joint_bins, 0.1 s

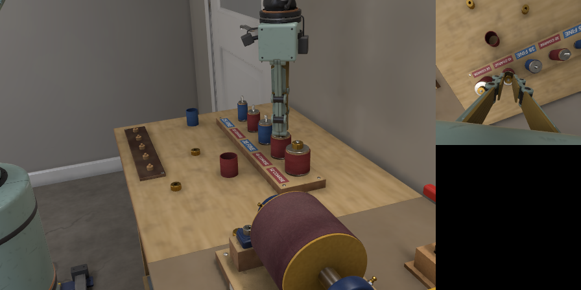R joints 94 32 107 0 41 27, -26 -725 908, 0 0 -100, 85 -52 0, 24. Torso joints 20. Base. Camera -930 -314 1300, 88 -24 -41, -29 -95 -6

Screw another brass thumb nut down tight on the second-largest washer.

128 128 128 128 128 159 23 128 128 128 128
